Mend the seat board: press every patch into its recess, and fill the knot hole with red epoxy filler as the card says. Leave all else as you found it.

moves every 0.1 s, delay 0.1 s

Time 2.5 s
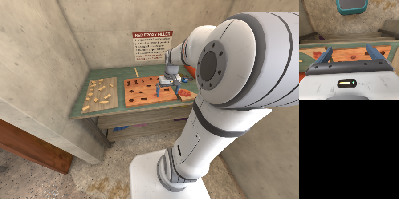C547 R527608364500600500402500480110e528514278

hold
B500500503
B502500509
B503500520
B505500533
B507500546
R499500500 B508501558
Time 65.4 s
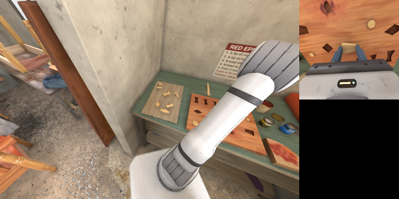C547 R631639348499600501410499543043e570528303

R547501452500504500500
R543503456500504500500
R537506462499503499500
R526509474499502499500
R515510484
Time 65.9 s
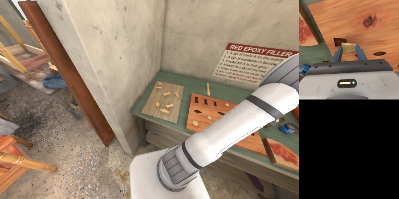C547 R654641324499600501413499549043e581532294

R507506493
hold
hold
R500500501
hold
R499502501
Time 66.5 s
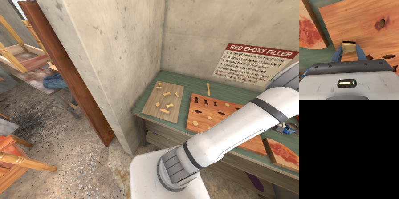C547 R658643319500600500413500550043e585534293

R498504501
R499505500
R500505500
R500505500
R500504500
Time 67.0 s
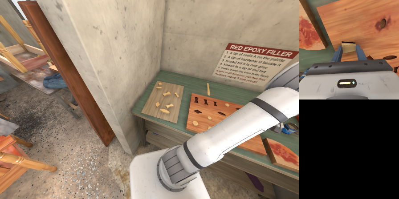C547 R657645319500600500413500550043e585534293

R500503500
R500503500
R500505500
R500506501
R500506501
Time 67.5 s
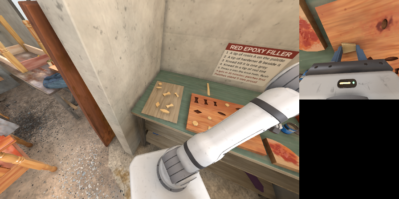C547 R657647319500600500413500550043e586535294

R500504501
R500504501
R500506501
R500500501
hold
hold
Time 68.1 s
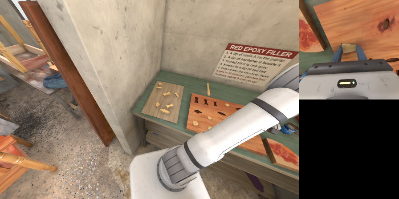C547 R657648319500600500413500550043e587536294

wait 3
R500500501500500500510
R500500501500500500507
hold
hold
R500497500
